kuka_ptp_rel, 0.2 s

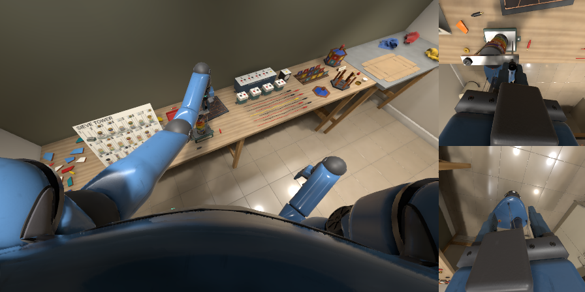R joints 40 -5 118 0 -113 0, 316 -416 168, 0 0 -100, -65 -76 0, 69. L joints -10 52 48 0 -101 26, 700 110 273, 0 0 -100, 28 -96 0, 17. Torso joints 841. Base. Camera 96 3 909, 48 2 -87, 5 -100 0

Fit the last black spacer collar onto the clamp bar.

L: PTP_REL {A1 -0.02, A2 -0.18, A3 -0.39, A4 0.00, A5 0.57, A6 0.02}
L: GRIP(0.0)
